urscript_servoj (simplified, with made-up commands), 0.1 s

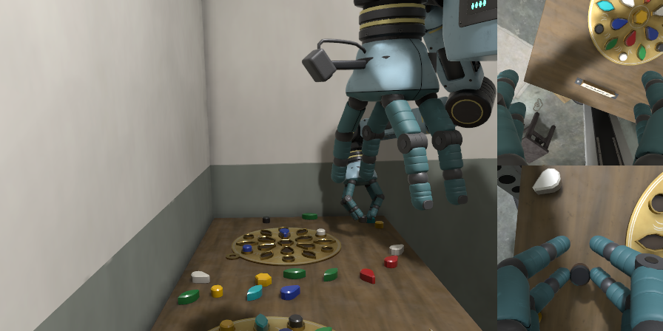R joints -36 -2 61 99 48 -97 -45, 71 -429 71, 12 40 -91, 96 -29 0, 17, tips 19 -17 131, 19 17 131, -19 18 132, -19 -18 132. L joints 73 43 -83 110 -103 89 -24, 431 137 289, 0 0 -100, 0 -100 0, 112, tips 19 66 131, 19 -66 131, -19 -66 131, -19 66 131. Torso joints 871. Base. Camera 702 488 374, -33 -93 -15, -94 33 -4
right: servoj([-0.6342, -0.0349, 1.0619, 1.7285, 0.8406, -1.6988, -0.7900])
right: rq_move(215)
right: set_thumb([0.019, -0.017, 0.131])
right: set_index([0.019, 0.017, 0.131])
right: set_middle([-0.019, 0.018, 0.132])
right: set_ring([-0.019, -0.018, 0.132])
left: servoj([1.2767, 0.7537, -1.4536, 1.9134, -1.7989, 1.5619, -0.4231])
left: rq_move(0)
left: set_thumb([0.019, 0.066, 0.131])
left: set_index([0.019, -0.066, 0.131])
left: set_middle([-0.019, -0.066, 0.131])
left: set_ring([-0.019, 0.066, 0.131])
set_torso([0.871])
set_base([0.000, 0.000, 0.0000])

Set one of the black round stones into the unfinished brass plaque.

right: servoj([-0.5290, -0.0577, 0.9658, 1.8160, 0.7506, -1.7279, -0.6457])
right: rq_move(214)
right: set_middle([-0.019, 0.014, 0.131])
right: set_ring([-0.019, -0.014, 0.131])
left: servoj([1.2775, 0.7544, -1.4526, 1.9142, -1.7974, 1.5627, -0.4231])
set_base([0.000, 0.000, 0.0001])
